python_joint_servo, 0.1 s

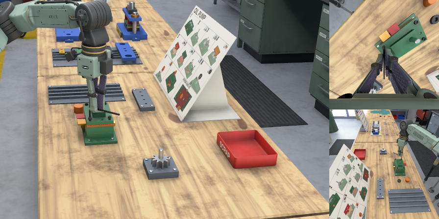R joints -56 114 69 109 -118 -102 -16, 639 -32 112, 1 3 -100, 69 72 3, 4. Torso joints 561. Base. Camera 388 -1304 668, 31 86 -40, 95 -32 4
arm.servo_j([-0.976, 1.982, 1.202, 1.902, -2.062, -1.772, -0.285])
arm.gripper.move(0.004)
torso.move(0.561)
base.move(0.000, 0.000, 0.000)

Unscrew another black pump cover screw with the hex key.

arm.servo_j([-0.988, 2.008, 1.224, 1.877, -2.083, -1.763, -0.692])
arm.gripper.move(0.000)
torso.move(0.560)
